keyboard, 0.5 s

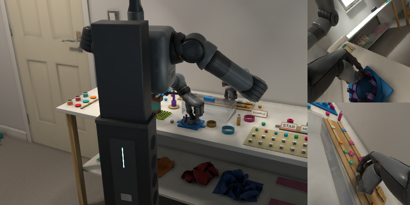R 396 708 1688, -1 100 0, -8 0 100, 2, tips 17 31 107, 25 56 109, 6 44 74, -13 40 66. L 180 688 1446, 13 98 -16, -69 21 69, 0, tips 17 -37 124, 24 -55 125, 6 -45 63, -14 -43 56. Base. Camera 725, -1 38 93, 100 3 0

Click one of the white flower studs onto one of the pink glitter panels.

R> a27 r32 w29 e2 x2 thumb 0 5 -1 index 0 -5 -2 middle 0 0 -4 ring 0 0 -4 L> a10 r2 s6 k1 e17
